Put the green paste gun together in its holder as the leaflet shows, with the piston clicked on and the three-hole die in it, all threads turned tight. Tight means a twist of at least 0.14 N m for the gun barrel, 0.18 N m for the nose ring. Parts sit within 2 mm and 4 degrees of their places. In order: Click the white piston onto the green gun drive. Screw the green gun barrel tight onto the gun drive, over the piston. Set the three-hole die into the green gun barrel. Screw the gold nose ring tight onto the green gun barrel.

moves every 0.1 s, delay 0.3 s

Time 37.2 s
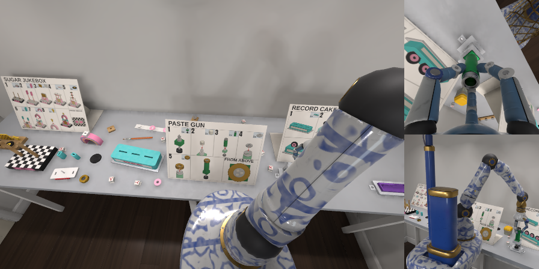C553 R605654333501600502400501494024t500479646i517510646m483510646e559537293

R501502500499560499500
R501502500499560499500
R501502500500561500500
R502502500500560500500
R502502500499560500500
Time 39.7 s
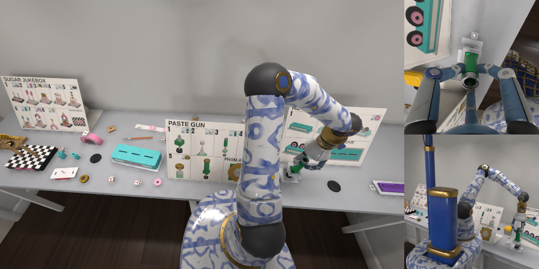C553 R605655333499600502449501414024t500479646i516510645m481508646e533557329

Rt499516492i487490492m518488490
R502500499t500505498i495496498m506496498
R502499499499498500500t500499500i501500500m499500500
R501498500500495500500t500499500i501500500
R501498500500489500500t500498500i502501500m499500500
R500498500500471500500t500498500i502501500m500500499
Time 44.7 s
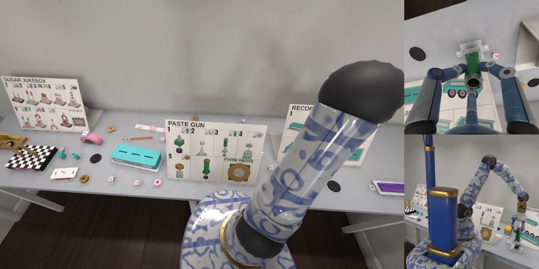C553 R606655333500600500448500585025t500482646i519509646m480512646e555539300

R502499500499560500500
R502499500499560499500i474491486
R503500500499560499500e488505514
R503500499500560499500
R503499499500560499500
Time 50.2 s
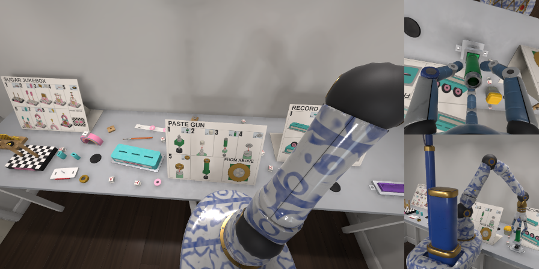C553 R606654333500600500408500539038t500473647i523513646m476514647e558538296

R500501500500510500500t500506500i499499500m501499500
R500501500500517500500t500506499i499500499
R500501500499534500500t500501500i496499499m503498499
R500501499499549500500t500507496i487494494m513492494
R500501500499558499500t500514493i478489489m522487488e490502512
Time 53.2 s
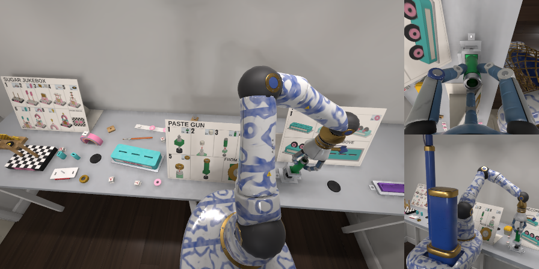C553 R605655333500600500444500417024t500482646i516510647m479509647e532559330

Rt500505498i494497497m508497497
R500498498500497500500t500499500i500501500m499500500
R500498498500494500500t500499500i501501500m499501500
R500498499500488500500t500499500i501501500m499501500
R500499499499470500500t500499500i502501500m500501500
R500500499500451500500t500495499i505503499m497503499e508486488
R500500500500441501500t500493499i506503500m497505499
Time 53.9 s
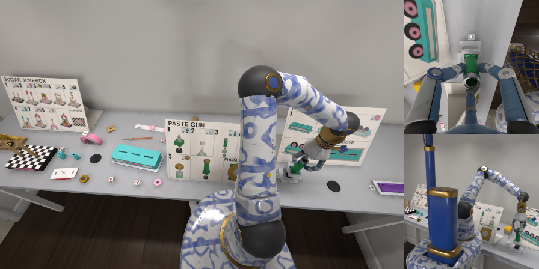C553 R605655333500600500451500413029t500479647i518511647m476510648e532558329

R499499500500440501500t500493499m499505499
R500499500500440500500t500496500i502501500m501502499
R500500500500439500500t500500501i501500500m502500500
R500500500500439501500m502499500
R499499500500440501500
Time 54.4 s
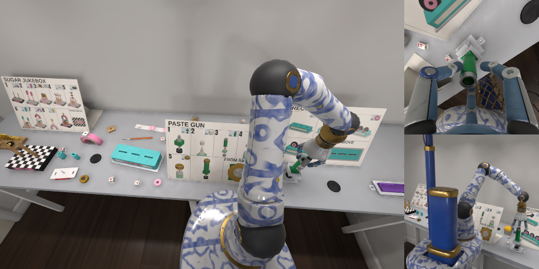C553 R606655333500600500545500411042t500471646i523514647m474515646e538549321

R500499500501440501500
R500499500501440501500
R500500501500440501500e511493486
R499500501500440500500
R499500500501440500500
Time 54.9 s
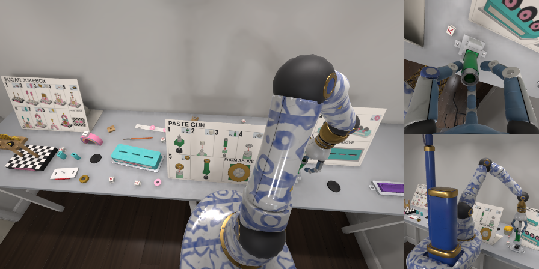C553 R606655333500600500600500500039t500472647i524514647m476514646e545543311

R500499499501439501500
R501499500500440501500
R500500501500440500500
R500500500500440500500
R500500499500440501500e507498492
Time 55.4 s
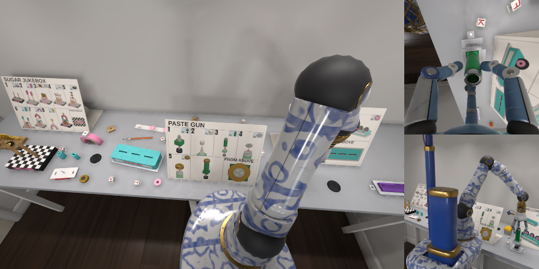C553 R606654333500600500546500589039t500472647i524514647m476514646e551540304

R500500500500439501500
R499500501501443501500
R500499500501463500500
hold
R500500500500498500500
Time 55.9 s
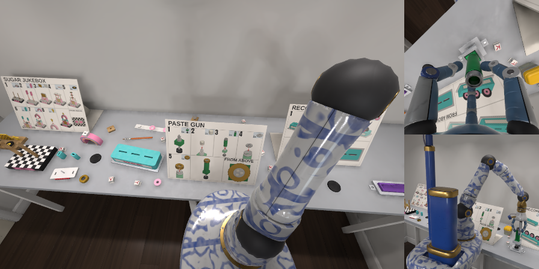C553 R605654333500600500444500583039t500472647i524514647m476514646e556538299

hold
hold
R500500500500501500500t500504500i498498500m502499500
R500501500500502500500t500506500i496497500m504498500
R500501500500504500500t500506500m504498500
R500501500500505500500t500506500i495498500m504498500
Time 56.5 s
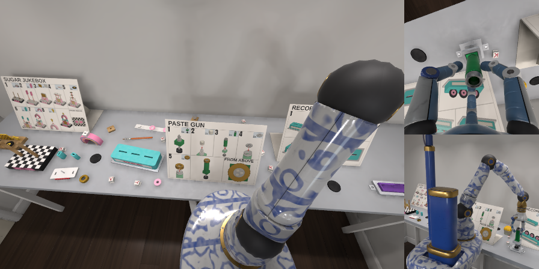C553 R606654333500600500434500576038t500473647i524514647m476514646e556538298

R500501500500510500500t500506500i495498500m504497500
R500501500500517500500t500506500i500501500m500499500
R500501500499534500500t500504498i494497498m505497498
R500501500499550500500t500510494i484491492m514492493
R500501501499559499500t500516490i474486485m522488487
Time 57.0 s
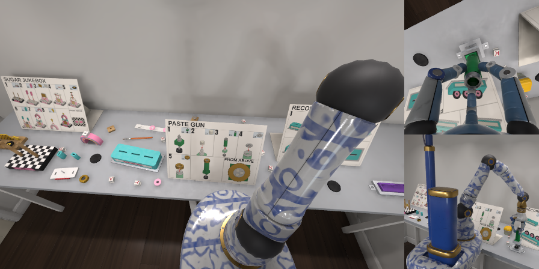C553 R606655333500600500447500585027t500482648i521511647m480512647e556538299

R500501500500560499500t500518490i472486483m522488487
R500500500500560499500
R501500500500560500500i473488485e488505515
R502500500499560500500m521490488
R502500500499560499500
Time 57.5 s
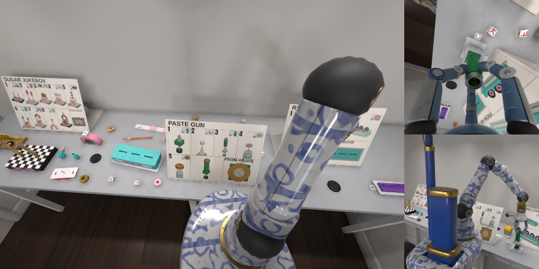C553 R605655333500600500542500591023t500483646i521510646m483509645e552540304

R502500500499561499500
R503500500500560499500
R504500499500560499500
R504500499499559499500i471489484m520491489
R504500499499548499500
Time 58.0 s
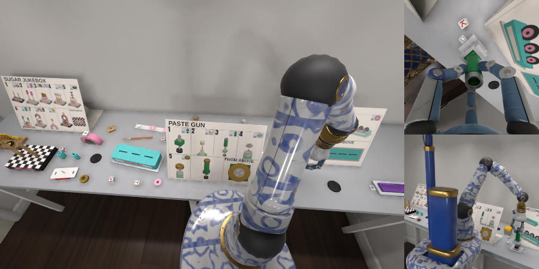C553 R605655333499600500600501506023t500483646i521509646m483509645e545543312

R504500498499536499500
R504500497500529499500i473490485m521494489e492508511
R504500497500528499500e493508511
R504500498499528499500
R504500498499529499500
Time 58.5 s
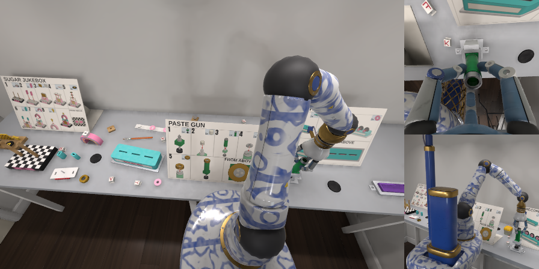C553 R605655333499600500573501432023t500481646i520509646m482507645e540547318

R504500497500528499500
R504500497500528499500
R504500497499528500500
R504500497499529500500
R504500497499529499500
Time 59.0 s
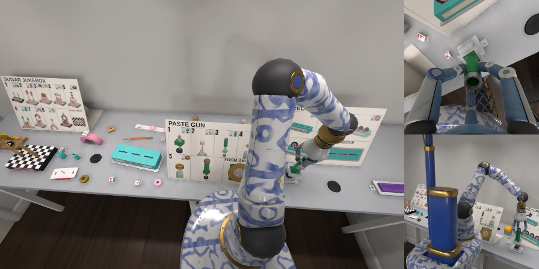C553 R605656333500600501532501405023t500482646i519509646m482508645e537551323

R504500496499527499500
R504500496500521499500
R504500496500514500500
R503500496499511500500t501519490i472493484m521489488
R502500497499510499500
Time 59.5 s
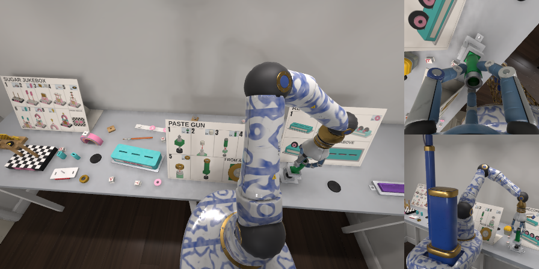C553 R605656333500600500486500401024t500482646i520507646m483511646e534555326

R502499497499509499500t501518491i473495486m522487488
R502499496500510500500e497506505
R502500496500517500500t501518491i473498486m521484488e496508507
R502499496499523499500
R501499496499520499500t501517491i472501486m519481487
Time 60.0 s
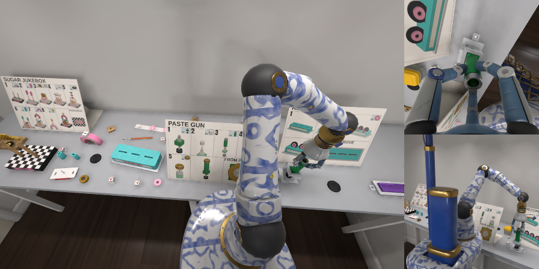C553 R605656333500600500468500405023t500483646i519505645m483514646e533557328

R500500499500498500500t501517491i471503486m518479487
Rt501517491i470504486m516476487
Rt501516492i470505486m516475487
hold
Rt501516492i470505486m517475487
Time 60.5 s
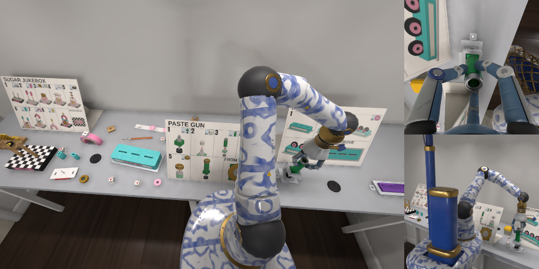C553 R605656334500600501455500411023t500484645i518504645m483516646e532559330

Rt501515493i473504488m514479490
Rt501508497i477507491m512480492
Rt501487505i498514502m496495502
Rt500459507i530526507m473510506
Rt500443502i549532503m457521503
Rt500457498i548523498m461523499
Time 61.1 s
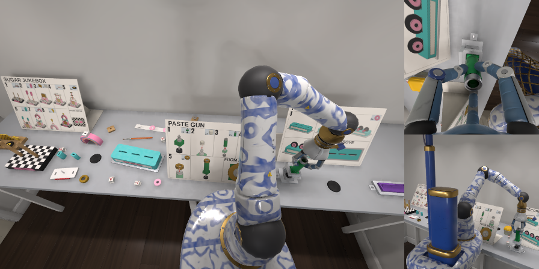C553 R605656334500600500455500410023t500483646i518505645m482515647e532558330

Rt500474494i530514493m471517494
Rt500488496i513506495m484509495
Rt500492497m491505497
Rt500496499
Rt500497499
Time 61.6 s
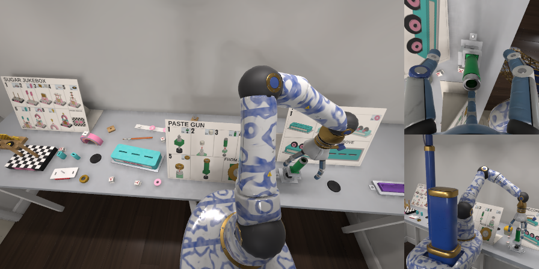C553 R605656333500600500455500411137t500423648i568539648m435537649e532559330

Rt500499500
R500499500t500503500i498499500m501499500
R499493504500493500500t500510500i493496500m506497500
R496486510500484500500t500513500i489494500m510494500
R492481518500471500500t500511500i490494500m509495500
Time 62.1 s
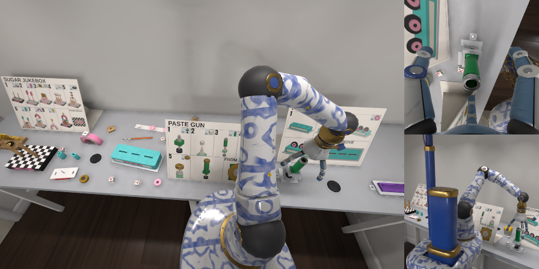C553 R605656333500600500455500411142t500417646i570541646m430541647e532558330

R487480527500459500500t500508500i490494500m509495499
R480479533500451501500t500506500i490494500m509495500
R474478537500448501500t500505500i489494500m509495500e488485483
R466476539500447500500t500505500i490494500m510494500e485486483
R459476541501448500500t500507500i489494500m510494500e484486482
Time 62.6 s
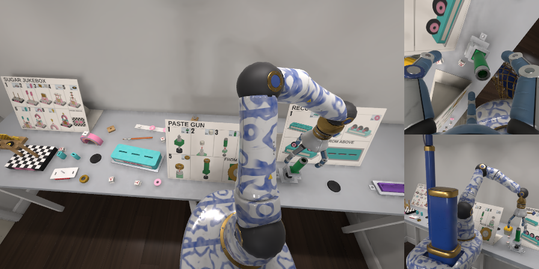C553 R601648342500600500501500400115t500434647i556532647m443533647e528552324

R458481542501448501500t500508500i489494499m510494500
R462489540500447501500t500509500i490494495m510494498
R464497539500446501500t500509500i490494491m510494494
R464503538500446501500t500508500i489494488m510494490
R459509538501449501500t500509499i490494491m511494488
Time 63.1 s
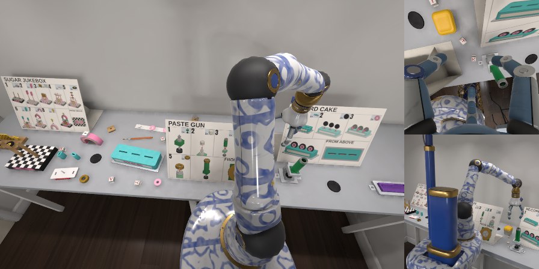C553 R582637363500600500582500443085t500444647i540523646m457525647e522546316

R453514537501452501500t500511494i497498495m510495492
R448516533501459501500t500512489i497498498m504498495e487511509
R444517530501465501500t500512487m503498498
R442518526500471501500t500510492
R442518525500473501500t500505501i494497497m507496497
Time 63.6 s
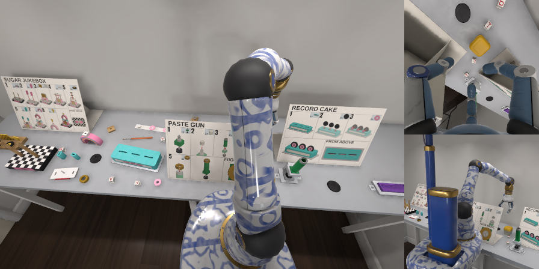C553 R561640382501600499595500531051t500460643i526515633m474515634e519549319

R442518525501473501500t500496503i499500500m501500500
R441518525501473501500t500499499
R442518524501472501500t500502496
R443518524501470501500t500504497
R442517525501468501500t500502499i496497498m504497498
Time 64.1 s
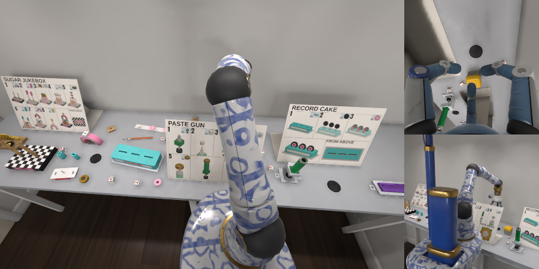C553 R530649396500600499566500575040t500468636i523513632m478513631e510558325

R442517525501467501500t500501500i501500500m499500501
R444517525501466501500t500501500m499500501
R448518523501468501500i502501501
R460517518501475501500
R474516512501483501500
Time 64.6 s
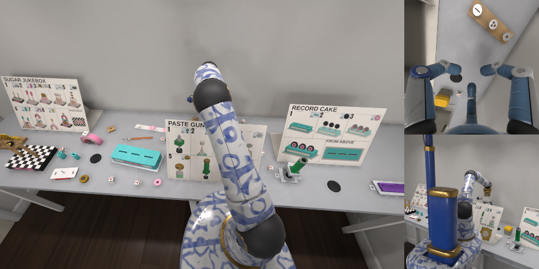C553 R500658409501600500515500599038t500471633i523513632m478513632e503573333

R487510507501491501500
R495504503500496501500
hold
hold
hold
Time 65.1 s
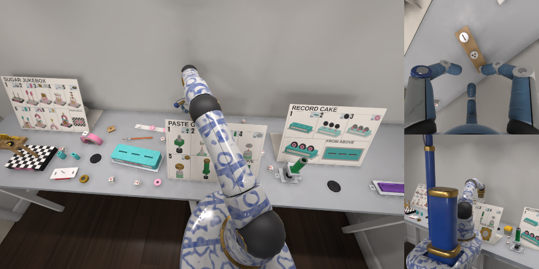C553 R484665416501600500481500598039t500472633i524514633m476514633e501587339

hold
R499514500t500505500i496498500m504498500
R498529500
R497541501t500501500i499500500m501499500
R497542501t500503498i496497497m505497497
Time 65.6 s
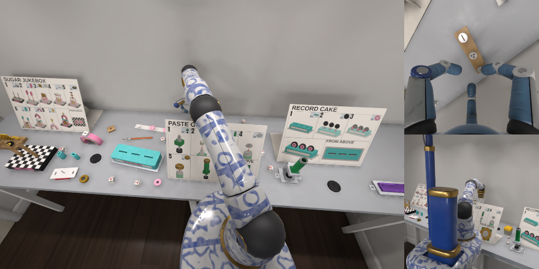C553 R484667416500600500481500598038t500473633i523513633m477513633e501587339

R498537500t500501500i498499500m501499500e495523503
R500528499t500501499i497498499m503498499
R500515500t500504498i493496497m507496497
Rt500501500i499499500m501499500
Ri502501502m498502502
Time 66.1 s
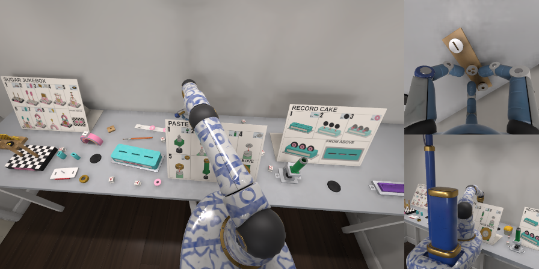C553 R483686416500600499481501598028t500477632i519511632m481511632e500599341

Rt500498502
Rm497502501
hold
Rt500506500i496498500m504497500
R500500500m504497500
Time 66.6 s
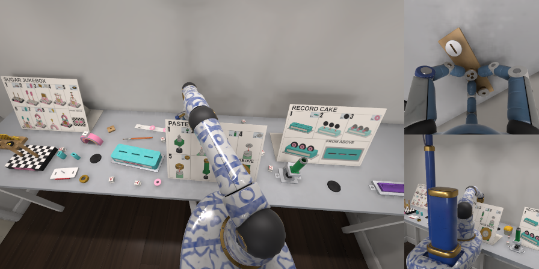C553 R483688416500600500481500598028t500478633i519511633m481511633e500600341

Ri495498500m504497500
Rt500499500i499500500m502499500
Rt500501499i497498498m503499498
Rt500503498i495497497m505498497
Rt500503498i496497497
Rt500503498i495497497m505497497
hold
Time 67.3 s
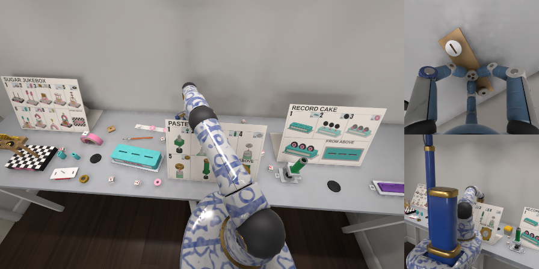C553 R483688416500600500481500598019t500483632i515509632m485509632e500600341

hold
R500496500t500502499m504498498
R500491500
R502482499
R507474497500499500500
R518464491500496500500
R530458485500493500500
R541457481500491500500
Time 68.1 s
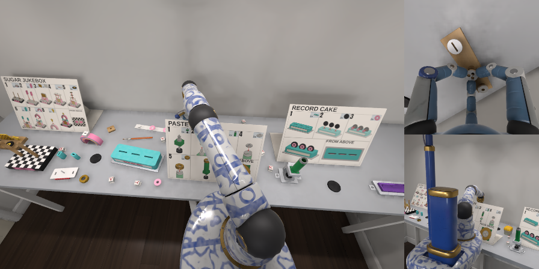C553 R484683416500600500480500598018t500483632i515508632m485508632e500594340

R548461478500490499500
R552464476499491499500
R553466475499491499500
R555467475499491500500
R556468475499492500500
